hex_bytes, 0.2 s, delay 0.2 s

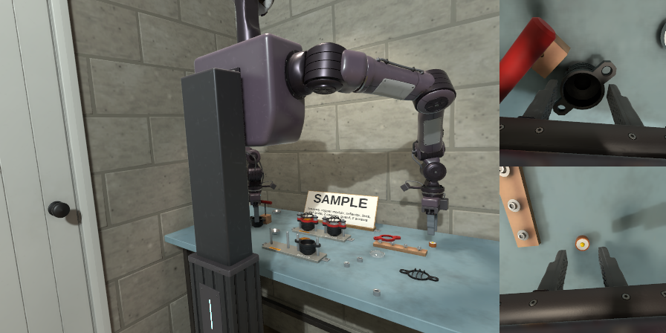R 615 376 975, 0 100 0, 66 -1 75, 40. L 7 394 1321, 0 100 0, -3 0 -100, 63. Base. Camera 439, -1 11 99, 100 7 0

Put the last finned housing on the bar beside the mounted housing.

800800800800800800A3C8018007D28008008008CE800800800
